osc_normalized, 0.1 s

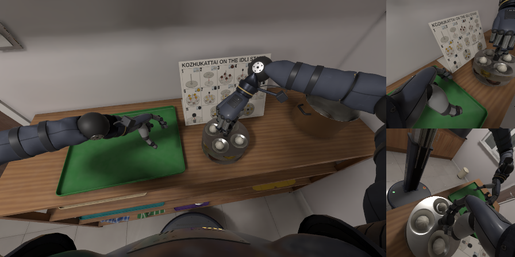R 452 -156 166, 0 -1 -100, -57 82 -1, 28, tips 14 24 124, 24 68 125, 6 68 125, -10 40 66, -21 39 59. L 442 104 152, -15 -48 -86, -95 31 0, 76, tips 15 -1 124, 24 -92 125, 6 -92 125, -10 -40 66, -21 -39 60. Base. Head -3 55. Camera 123 -4 641, 57 -3 -82, -6 -100 0

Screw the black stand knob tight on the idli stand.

[-0.001, 0.003, -0.003, 0.003, 0.001, -0.307, 0.74, 0.000, 0.007, -0.004, -0.001, -0.008, -0.001, 0.000, -0.008, -0.004, 0.000, 0.000, 0.000, 0.000, 0.000, 0.000, 0.000, 0.000, 0.000, 0.000, 0.000, 0.000, -0.59, 0.000, 0.000, 0.000, 0.000, 0.000, 0.000, 0.000, 0.000, 0.000, 0.000, 0.000, 0.000, 0.000, 0.000, 0.000, 0.000, 0.000, 0.000, 0.000, 0.000]
